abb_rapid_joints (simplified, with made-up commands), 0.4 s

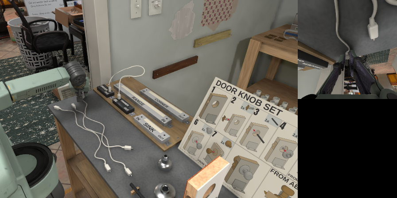R joints -105 99 88 103 114 72 116, 600 528 27, 30 52 -80, -87 50 0, 12. Torso joints 566. Base. Camera 220 -404 659, 55 62 -56, 77 -64 4
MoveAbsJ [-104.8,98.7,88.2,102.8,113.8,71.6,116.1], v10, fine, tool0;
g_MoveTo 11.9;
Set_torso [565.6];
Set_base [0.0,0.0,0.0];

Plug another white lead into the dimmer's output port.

MoveAbsJ [-100.8,101.4,86.2,98.2,107.5,78.2,113.4], v80, fine, tool0;
g_MoveTo 0.2;
Set_base [-0.1,0.1,0.0];
